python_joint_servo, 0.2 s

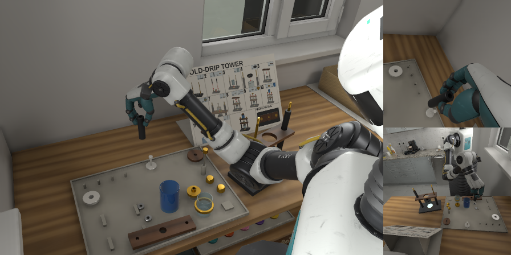R joints 32 32 108 29 -100 13, 527 -384 271, 1 -1 -100, 100 -9 1, 12, tips 14 33 124, 24 60 125, 6 60 125, -10 42 56, -22 42 51. Torso joints 372. Base. Camera 106 274 825, 30 -74 -60, -92 -40 4
arm.servo_j([0.567, 0.558, 1.880, 0.498, -1.737, 0.220])
arm.gripper.move(0.012)
arm.move_thumb(0.014, 0.033, 0.124)
arm.move_index(0.024, 0.060, 0.125)
arm.move_middle(0.006, 0.060, 0.125)
arm.move_ring(-0.010, 0.042, 0.056)
arm.move_little(-0.022, 0.042, 0.051)
torso.move(0.372)
base.move(0.000, 0.000, 0.000)

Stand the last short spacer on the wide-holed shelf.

arm.servo_j([0.540, 0.756, 2.030, 0.708, -1.793, 0.382])
arm.gripper.move(0.000)
arm.move_thumb(0.016, 0.042, 0.121)
arm.move_index(0.022, 0.055, 0.124)
arm.move_middle(0.006, 0.056, 0.124)
arm.move_ring(-0.011, 0.042, 0.056)
